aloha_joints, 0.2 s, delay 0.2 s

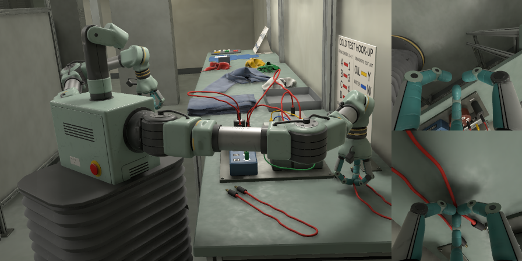R joints 85 70 -81 75 125 -116 -30, 473 -562 15, 0 0 -100, 30 95 0, 4, tips 0 -10 131, 9 5 132, -9 5 132. L joints 109 57 -87 116 134 -119 -41, 473 291 151, 25 4 -97, 74 63 22, 22, tips 0 19 133, 17 -9 133, -16 -10 133. Torso joints 236. Base. Camera -647 -985 561, 70 65 -29, 66 -75 -8
[1.901, 0.989, -1.525, 2.024, 2.331, -2.075, -0.713, 0.16, 0.000, 0.019, 0.133, 0.017, -0.009, 0.133, -0.016, -0.010, 0.133, 1.490, 1.229, -1.409, 1.306, 2.190, -2.017, -0.522, 0.03, 0.000, -0.010, 0.131, 0.009, 0.005, 0.132, -0.009, 0.005, 0.132, 0.236, 0.000, 0.000, 0.000]

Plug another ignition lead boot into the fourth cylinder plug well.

[1.899, 0.989, -1.525, 2.022, 2.330, -2.074, -0.715, 0.16, 0.000, 0.019, 0.133, 0.017, -0.009, 0.133, -0.017, -0.010, 0.133, 1.429, 1.449, -1.369, 1.653, 2.216, -1.992, -0.794, 0.00, 0.000, -0.003, 0.126, -0.003, -0.001, 0.123, 0.002, -0.001, 0.123, 0.236, 0.000, 0.000, 0.000]
